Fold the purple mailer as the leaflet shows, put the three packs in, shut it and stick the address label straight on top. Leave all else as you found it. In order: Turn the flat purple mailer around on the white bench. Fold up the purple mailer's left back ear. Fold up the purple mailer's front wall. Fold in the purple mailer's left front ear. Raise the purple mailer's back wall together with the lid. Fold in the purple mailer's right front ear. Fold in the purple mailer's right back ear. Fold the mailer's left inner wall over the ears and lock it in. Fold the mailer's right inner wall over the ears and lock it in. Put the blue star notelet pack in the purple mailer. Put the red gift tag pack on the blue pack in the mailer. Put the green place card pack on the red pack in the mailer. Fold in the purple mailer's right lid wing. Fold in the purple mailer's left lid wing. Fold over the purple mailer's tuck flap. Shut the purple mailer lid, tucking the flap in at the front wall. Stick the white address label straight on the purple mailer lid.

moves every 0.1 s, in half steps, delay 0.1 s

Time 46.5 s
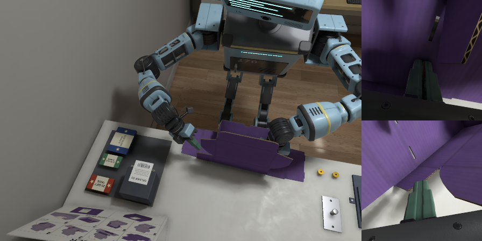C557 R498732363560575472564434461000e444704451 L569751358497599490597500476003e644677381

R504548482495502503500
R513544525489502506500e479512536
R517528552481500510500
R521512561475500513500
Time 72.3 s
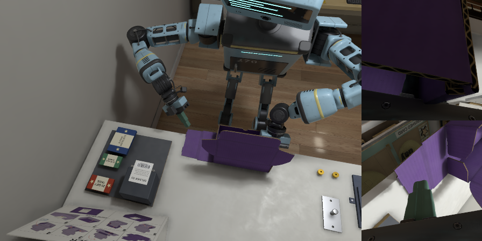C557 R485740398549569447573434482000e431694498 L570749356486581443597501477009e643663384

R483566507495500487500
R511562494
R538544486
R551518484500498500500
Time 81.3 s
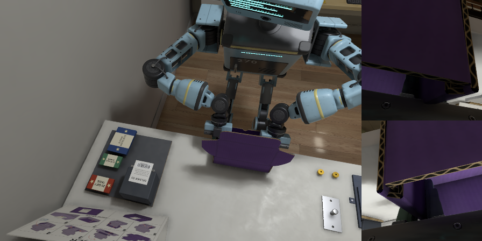C557 R515747368488581442598499478011e455693436 L570749356486581443597501477009e643663384

hold
hold
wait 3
R500506496500500500510
R500510496498500501503
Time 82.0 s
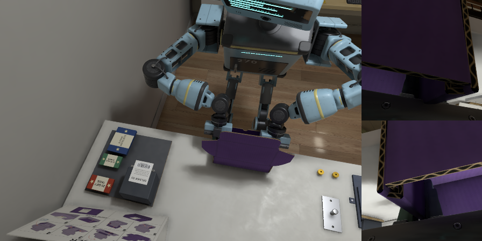C557 R515747368487581443598500478010e455693435 L570749356486581443597501477009e643663384

R499514494
R498514496
R498520496497500499500
R497526495
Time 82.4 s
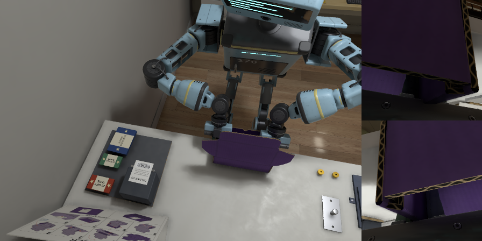C557 R515748368487580442598500478013e455694435 L570749356486581443597501477009e643663384

R495532496498500501500
R494536494
R493540495496500502500
R493544495495500503487
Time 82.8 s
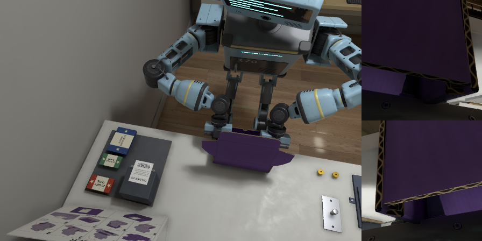C557 R515748368488580442598499478013e455694436 L570749356486581443597501477009e643663384

R493544495
hold
hold
hold
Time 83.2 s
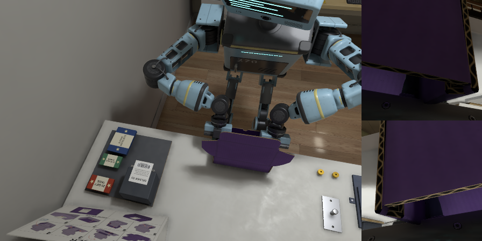C557 R515748368488581442597499478010e455694436 L570749356486581444597501477009e643663384

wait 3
R495538496
R495532496495498503500
R495526496496498502500
R495518498498498501510e497500504
R495512498498498501503
R495508498498500501492
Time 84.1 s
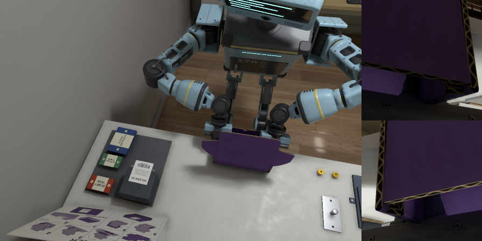C557 R515748368488581443598499478020e455693435 L570749356486581443597501477009e643663384

R495510496498500501484
hold
hold
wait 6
R491512496498500501507
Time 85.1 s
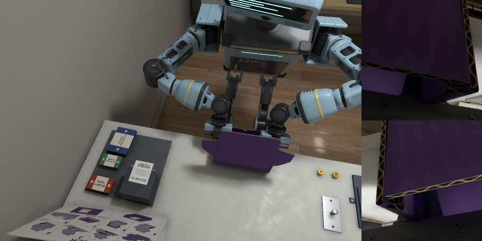C557 R515748368487581443598500478010e455693435 L570749356486581443597501477009e643663384

R489516497
R486522496496500500500
R486528496
R486534496494500501500
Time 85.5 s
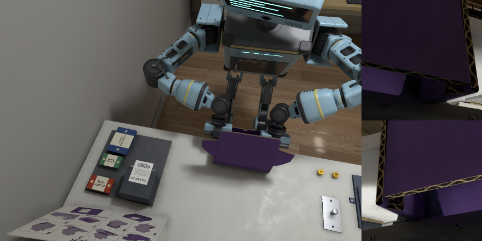C557 R515748368488581443598499478010e455693435 L570749356486581443597501477009e643663384

R484540495
R484546495492498502507
R484548495
R484550495
hold
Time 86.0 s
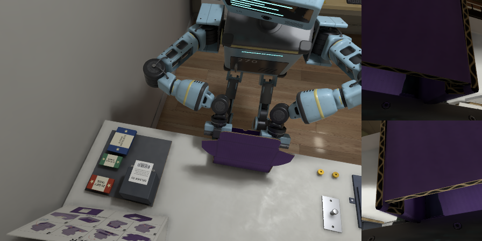C557 R515748368488581442597499478011e455693436 L570749356486581443597501477009e643663384

hold
R488548495493498504510
R492548493493498504504
R495546491
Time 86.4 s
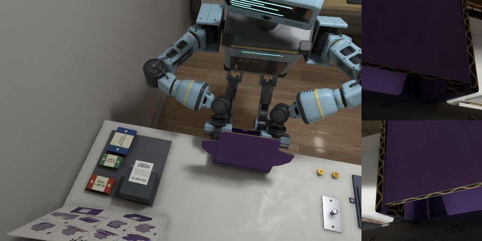C557 R515749368487581443597499478021e455693435 L570749356486581443597501477009e643663384

R497546490
R497548490
R497550490490500503500
R495550491
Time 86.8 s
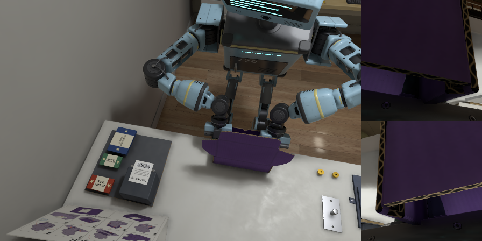C557 R515749368488581443598499478015e455694435 L570749356486581443597501477009e643663384

hold
hold
R494546492490502507497
R492540493
R490534494493504508500
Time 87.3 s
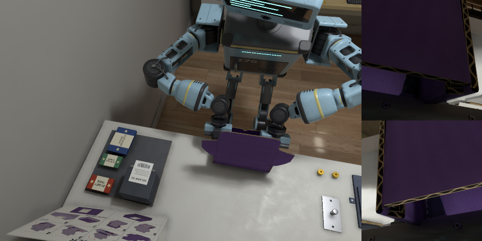C557 R515749368489581443598498478013e455694436 L570749356486581443597501477009e643663384

R488528495
R487524493492506506500
R484524495493506508500
R482524496495506507500
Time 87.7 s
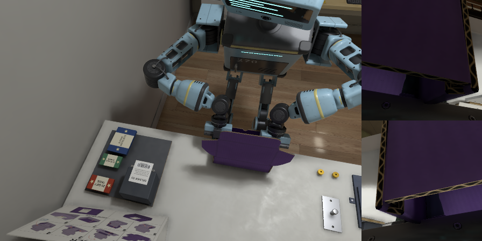C557 R515749368486581443597500477013e455693435 L570749356486581443597501477009e643663384

R478524496495508507500
R476524497496510509500
R471526497
R473526496496508509500
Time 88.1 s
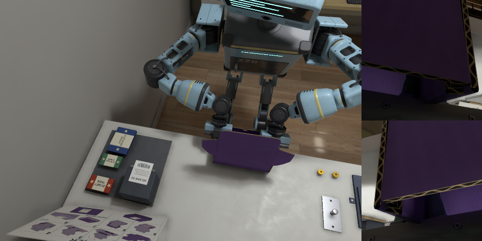C557 R514748369484581444597502475016e456693435 L570749356486581442597501477009e643663384

hold
R473526496
R473524496495506507507
hold
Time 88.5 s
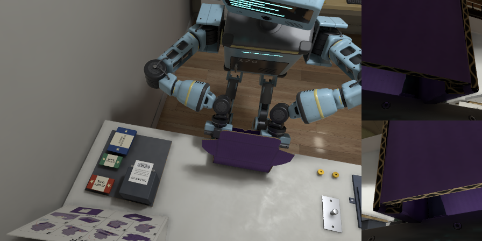C557 R514749369483581444597503475015e456693435 L570749356486581442597501477009e643663384

R476524497494506506504 L505530493493500499504
R482520496496504505500 L505526493496500500500
R486516496496502502504 L503520494497500499500
R494512494497500499500 L498514492499500498500
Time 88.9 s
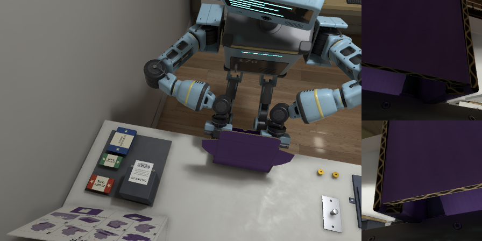C557 R514749369484581444597502476013e456693435 L570749356486581443597501477009e643663384

R500506491496498497504 L491506487499498498500
R490504478496498497500 L478504471499498498500
R478504464496498497504 L467506459500498500500
R470504457 L462506455500498500500
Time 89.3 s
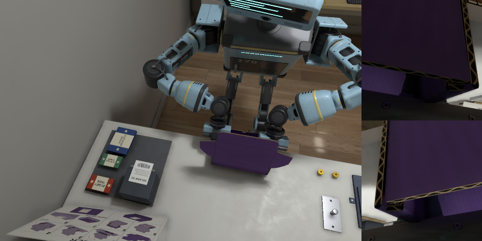C557 R512749366486582444597501476010e455693435 L567749353486581443597500476009e642663384

R468504454496498497500 L460506456
R472504461 L467506463498498501500
R479504470495500498517 L474506473498498501517
R488502482 L485504485
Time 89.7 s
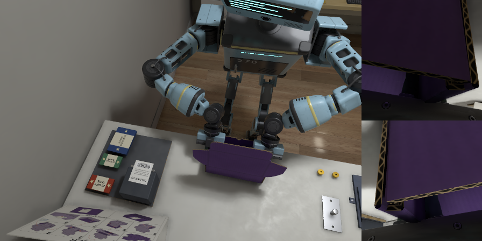C557 R506749358486582444597501476009e454693436 L561749345486582444597500476009e636666383

R496498493497500499500 L493500495
R499490503504500498500 L496490502502500499500
R501478511510500497500 L500476509508500498500
R501460518515500494500 L504466516512498498500
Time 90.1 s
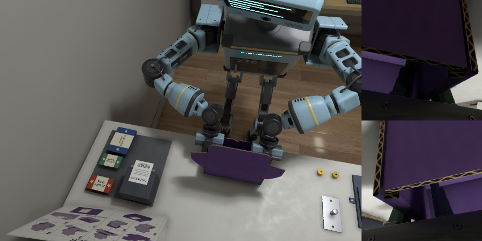C557 R505747357487583446597500476026e454692436 L560747344486583446597500475026e635666383

R503450526520502491500 L508456523520496499500e512468509
R502444533525506487500 L512450530527496499500
R501442540528508480506 L514446534531494504500
R488444550527514479500 L520450537533492507500
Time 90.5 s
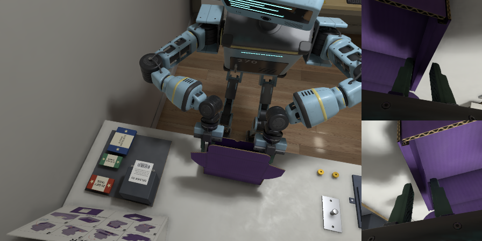C557 R506736363493591460596496473026e453686437 L561737349488590459597503478026e638660385

R471450556525522482513 L528454539533488510500
R455460560519528485500e464480547 L542464541530484513500
R443468563514532488511e457484559 L554474541526480515500
R435472565510536490500e456488567 L562482539523478517500
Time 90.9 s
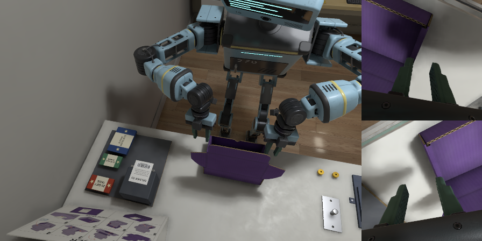C557 R499726376501597475589488456049e448681444 L569728358483596479598515490026e649657387

R435474565510536490511 L564484538521478518500
R435474565510536490500 L565486540521476518500
R439474560510536490505 L565486540521476518500e588510537
R452480546510528493500 L564484538521478518500
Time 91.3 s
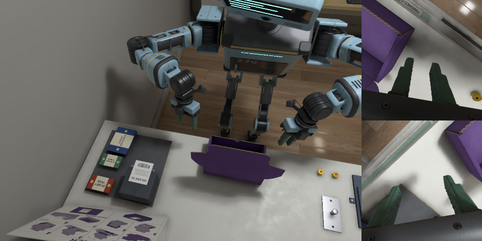C557 R485720390502598481573485433070e439679459 L583724366473596490595528510026e669659392

R466488534507518496500 L560484536520478516500
R483494516504510498500 L549490528517482514500
R496498505 L535494520512488509500
L516496509
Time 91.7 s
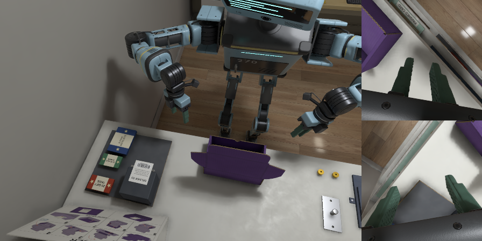C557 R479717396504599485564486424070e436679467 L595721373462593498589537528026e686663401

L504498503
L500500500500500500500
hold
R500500500
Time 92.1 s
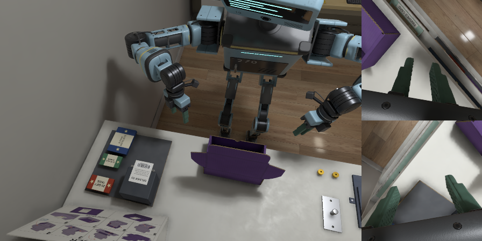C557 R479717396504599485564486424070e436679467 L596721374461592499588537529026e689665403

hold
R498500501
R499498503 L500500500
hold
L501500502
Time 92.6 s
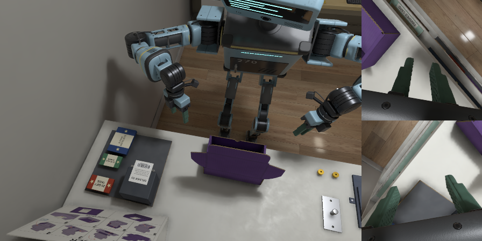C557 R479717396504599485564486424070e436679467 L596721374461592499588537529026e689665403

hold
L500500500
B504498503
B515493513
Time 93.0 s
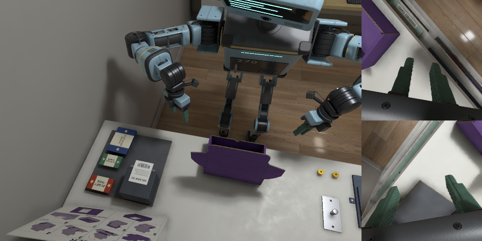C557 R479717396504599485564486424070e436679467 L596721374461592499588537529026e689665403

B530486525
B541481534
B546479537
B541481534
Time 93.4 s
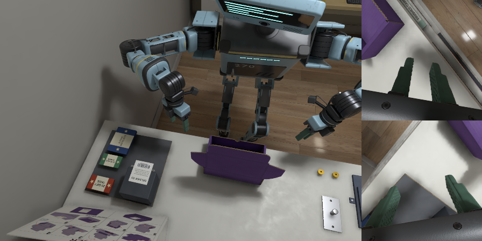C557 R479717381504599485569486429070e430679448 L597721366461592496586538535026e688665401

B530486525
B514494512
hold
hold
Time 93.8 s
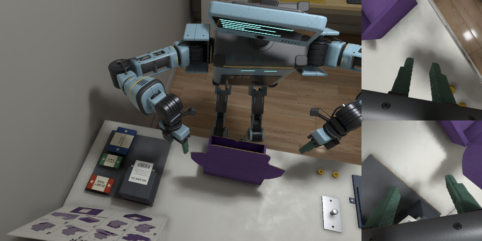C557 R478717360506599486574486434070e425679425 L597721355462592494583537542026e685665398

hold
hold
hold
hold
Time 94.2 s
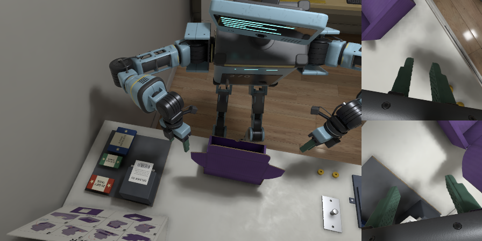C557 R479717362506599485574486434070e426679426 L597721356462592493583537541026e686665398

hold
R485502506501496502500 L499500503505494502500
R466504511499492503509 L499502503510486505500
R439504518498488505500 L498502505515478505500
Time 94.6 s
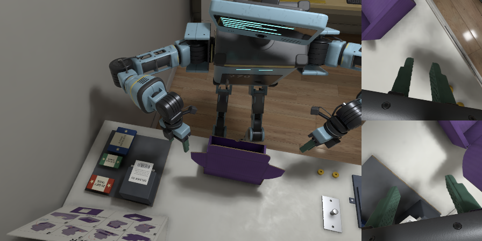C557 R478717362505599486575486435070e425679427 L597721356461592494582537543026e686665398

R416506527498482507516 L499502509517474506500
R402508534499478509500 L499502509518474508500
R397510534500478511507 L496502508518472508500
R397508532500478511500 L496502508518472508500
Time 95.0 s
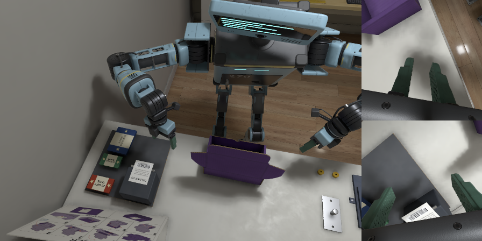C557 R461718368503599485583489445087e420682440 L597721358458591498571535561026e687666399

R397508532499478509508 L498502507518474508500
R397508534499478509500 L498502507518474508500e505500507
R397508534500478511508 L498502507520472508500
R399512533500478511500 L498502507520472508500
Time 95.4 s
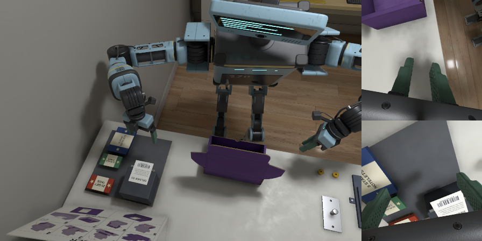C557 R439720375499599484591494459102e417685455 L597722359452588501555529578026e688667400

R400520530499480509500 L498502507517474506500
R412538528498486507500 L498502505515478505500
R428554524 L500502504512482504500
R451550516501498502500 L499502503508490504500
